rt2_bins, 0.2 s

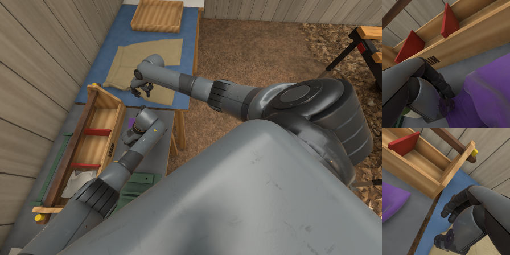R 670 -131 117, -2 -2 -100, 70 72 -3, 34, tips 17 22 124, 26 72 125, 6 72 125, -13 40 67. L 508 31 27, 0 2 -100, -25 -97 -2, 0, tips 17 -36 122, 24 -51 124, 6 -47 123, -13 -40 60. Base. Head -36 64. Camera 101 -36 783, 35 -26 -90, -58 -81 0

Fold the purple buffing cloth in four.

0 128 128 128 128 128 128 164 128 128 128 128 128 128 128 128 128 128 128 128 128 129 140 128 128 128 255 128 127 127 128 129 128 128 129 128 128 128 127 128 128 128 128 128
